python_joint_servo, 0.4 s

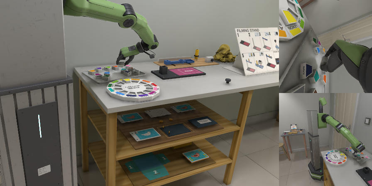R joints -52 79 39 93 7, 217 -613 75, 57 10 -81, 17 96 24, 18, tips 15 24 124, 15 69 125, 6 45 63, -10 43 56. Torso joints 667. Base. Camera -967 233 488, 71 -60 -38, -63 -78 6
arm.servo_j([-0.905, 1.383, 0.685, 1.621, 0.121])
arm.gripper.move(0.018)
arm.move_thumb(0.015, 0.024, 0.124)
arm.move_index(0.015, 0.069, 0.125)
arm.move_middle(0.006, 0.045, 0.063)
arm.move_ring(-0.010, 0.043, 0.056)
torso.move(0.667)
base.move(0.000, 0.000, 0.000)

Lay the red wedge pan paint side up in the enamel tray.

arm.servo_j([-0.918, 1.347, 0.727, 1.618, -0.209])
arm.gripper.move(0.002)
arm.move_thumb(0.016, 0.038, 0.121)
arm.move_index(0.017, 0.056, 0.122)
